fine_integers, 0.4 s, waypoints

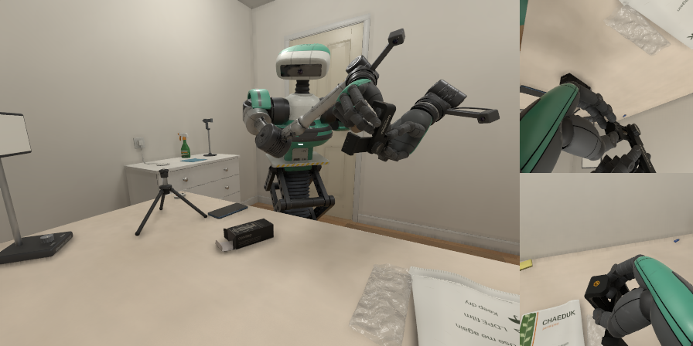R 711 -91 1071, 66 13 -74, 29 -95 10, 23, tips 16 28 124, 24 67 125, 6 65 125, -10 43 56, -22 42 50. L 672 -35 1034, 41 -91 3, 30 17 94, 12, tips 15 -33 124, 24 -61 125, 6 -59 125, -10 -43 56, -22 -41 51. Camera 1100 -379 1077, -97 16 -20, 17 98 -3
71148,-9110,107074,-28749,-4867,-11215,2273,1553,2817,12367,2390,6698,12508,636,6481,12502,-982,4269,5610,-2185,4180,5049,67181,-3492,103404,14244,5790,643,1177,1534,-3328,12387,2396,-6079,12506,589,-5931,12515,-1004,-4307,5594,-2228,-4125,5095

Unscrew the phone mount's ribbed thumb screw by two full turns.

71117,-9091,107110,-28750,-4857,-11210,774,1920,5423,11407,2159,4999,11928,570,5402,12056,-998,4249,5603,-2134,4140,5073,66931,-3008,103316,15379,2366,4288,2493,1528,-2661,12408,2394,-6763,12504,591,-6782,12502,-1004,-4257,5793,-2131,-4114,5194
